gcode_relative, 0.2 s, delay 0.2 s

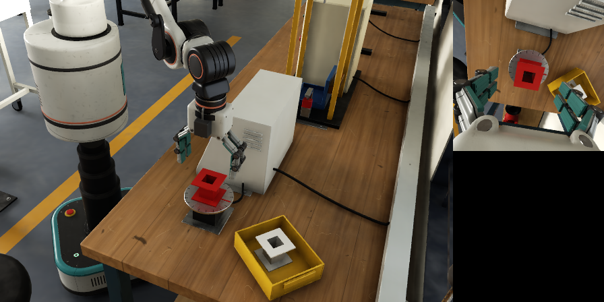R 220 -700 1013, 0 0 -100, 70 -71 0, 116. Camera -48 -1413 1619, 32 74 -60, 93 -37 4

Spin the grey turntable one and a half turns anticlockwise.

G91 G1 X0.0 Y-0.3 Z12.8
